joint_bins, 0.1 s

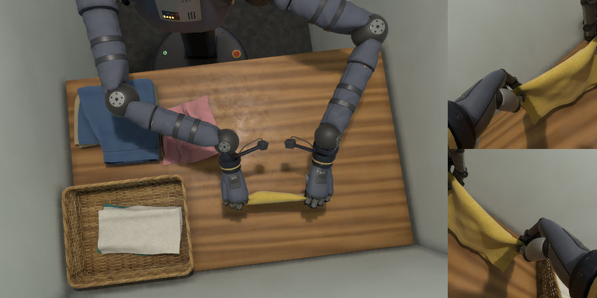R joints 80 -10 -88 63 21 -64 76, 665 191 137, 40 8 -91, 89 19 40, 0, tips 19 40 123, 21 55 127, 3 51 126, -12 47 122, -28 49 109. L joints 71 72 -79 96 46 -30 43, 650 396 137, 41 -3 -91, -91 6 -41, 0, tips 15 -51 118, 17 -65 125, 4 -61 125, -13 -56 122, -27 -58 109. Torso joints 641. Base. Camera 604 134 1169, -10 0 -100, -2 100 0

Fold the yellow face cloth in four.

128 128 128 128 128 128 128 0 128 128 128 128 128 128 128 128 128 128 128 128 128 128 128 128 128 128 128 128 128 128 0 128 128 128 128 128 128 128 128 128 128 128 128 128 128 128 128 128 128 128
